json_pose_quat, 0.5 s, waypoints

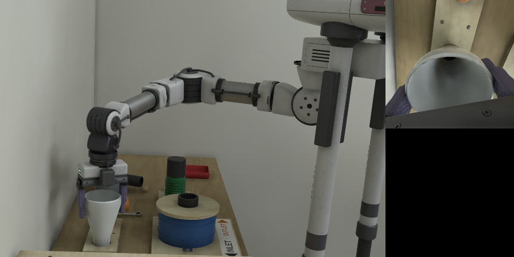R 538 474 105, 0 0 -100, -38 -92 0, 91. Base. Camera -445 1317 613, 63 -75 -22, -76 -65 6
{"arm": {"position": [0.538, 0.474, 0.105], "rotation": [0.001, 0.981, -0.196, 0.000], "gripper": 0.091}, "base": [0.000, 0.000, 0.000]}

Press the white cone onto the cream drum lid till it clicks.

{"arm": {"position": [0.524, 0.449, 0.219], "rotation": [-0.001, 0.968, -0.250, 0.000], "gripper": 0.081}}
